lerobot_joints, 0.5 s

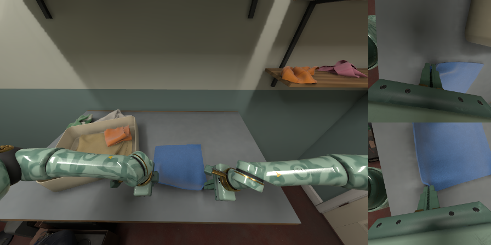R joints 78 48 -106 129 -150 58 -13, 370 -94 38, 23 42 -88, 97 -4 23, 3. L joints 77 40 -99 127 81 -99 35, 380 136 40, 23 0 -97, 97 4 23, 3. Torso joints 330. Base. Head 0 40. Camera 154 0 556, 77 0 -64, 0 -100 0
{"right_j1.pos": 78.3, "right_j2.pos": 48.0, "right_j3.pos": -106.3, "right_j4.pos": 128.6, "right_j5.pos": -150.4, "right_j6.pos": 58.4, "right_j7.pos": -12.9, "right_grip.pos": 2, "left_j1.pos": 76.8, "left_j2.pos": 39.8, "left_j3.pos": -99.2, "left_j4.pos": 126.8, "left_j5.pos": 80.7, "left_j6.pos": -99.0, "left_j7.pos": 34.8, "left_grip.pos": 3, "t1.pos": 330.4, "forward.pos": 0.0, "left.pos": 0.0, "turn_left.pos": 0.0, "pan.pos": 0.1, "tilt.pos": 40.0}

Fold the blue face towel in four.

{"right_j1.pos": 75.0, "right_j2.pos": 48.8, "right_j3.pos": -107.2, "right_j4.pos": 132.1, "right_j5.pos": -155.2, "right_j6.pos": 60.2, "right_j7.pos": -10.2, "right_grip.pos": 0, "left_j1.pos": 74.8, "left_j2.pos": 40.1, "left_j3.pos": -101.4, "left_j4.pos": 130.6, "left_j5.pos": 78.9, "left_j6.pos": -100.3, "left_j7.pos": 38.7, "left_grip.pos": 0, "t1.pos": 330.5, "forward.pos": 0.0, "left.pos": 0.0, "turn_left.pos": 0.0, "pan.pos": 0.1, "tilt.pos": 40.0}
